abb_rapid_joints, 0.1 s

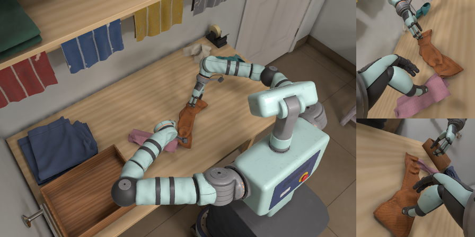R joints 76 38 -56 72 133 -89 -40, 547 -60 860, -1 2 -100, -28 96 2, 50, tips 12 8 104, 18 71 106, 4 71 105. L joints 76 82 -69 132 81 -55 50, 444 171 906, 0 0 -100, -74 67 0, 37, tips 13 -14 104, 18 -64 105, 3 -64 105. Torso joints 194. Base. Camera -114 575 2052, 44 -35 -83, -60 -80 2
T_ROB_R: MoveAbsJ [75.5,38.3,-55.9,71.6,132.6,-89.1,-39.8], vmax, fine, tool0;
T_ROB_R: g_MoveTo 49.6;
T_ROB_R: Set_thumb [12.5,8.4,104.4];
T_ROB_R: Set_index [18.0,70.6,105.5];
T_ROB_R: Set_middle [3.6,70.6,105.1];
T_ROB_L: MoveAbsJ [75.7,82.1,-69.4,132.1,81.2,-55.4,50.4], vmax, fine, tool0;
T_ROB_L: g_MoveTo 36.7;
T_ROB_L: Set_thumb [13.1,-14.3,104.5];
T_ROB_L: Set_index [17.5,-63.6,105.3];
T_ROB_L: Set_middle [3.3,-63.7,105.1];
Set_torso [194.4];
Set_base [0.0,0.0,0.0];

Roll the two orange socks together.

T_ROB_R: MoveAbsJ [71.9,40.2,-52.1,68.0,137.4,-90.9,-46.0], vmax, fine, tool0;
T_ROB_R: g_MoveTo 49.9;
T_ROB_R: Set_thumb [12.6,8.0,104.4];
T_ROB_R: Set_index [18.0,70.8,105.5];
T_ROB_R: Set_middle [3.6,71.1,105.1];
T_ROB_L: Set_thumb [13.2,-14.3,104.5];
T_ROB_L: Set_index [17.5,-63.7,105.3];
T_ROB_L: Set_middle [3.1,-63.9,104.8];
